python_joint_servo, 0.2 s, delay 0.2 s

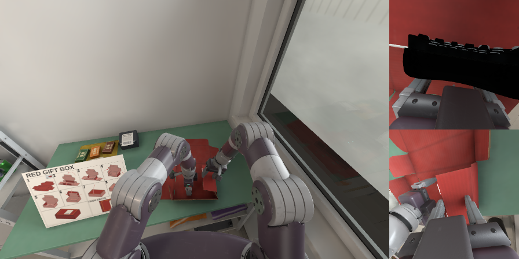R joints -6 38 34 84 45 29 -36, 455 -73 107, 0 34 -94, 2 -94 -34, 51. L joints -22 57 26 78 1 19 -69, 444 34 15, 0 0 -100, -100 1 0, 93. Torso joints 791. Base. Camera 21 0 871, 72 0 -69, 1 -100 0
right.servo_j([-0.100, 0.669, 0.600, 1.471, 0.790, 0.499, -0.635])
right.gripper.move(0.051)
left.servo_j([-0.382, 1.001, 0.454, 1.363, 0.011, 0.323, -1.206])
left.gripper.move(0.093)
torso.move(0.791)
base.move(0.000, 0.000, 0.000)

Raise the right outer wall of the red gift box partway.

right.servo_j([-0.092, 0.609, 0.538, 1.547, 0.638, 0.513, -0.503])
right.gripper.move(0.052)
left.servo_j([-0.380, 1.015, 0.456, 1.356, 0.017, 0.317, -1.213])
left.gripper.move(0.094)
torso.move(0.790)
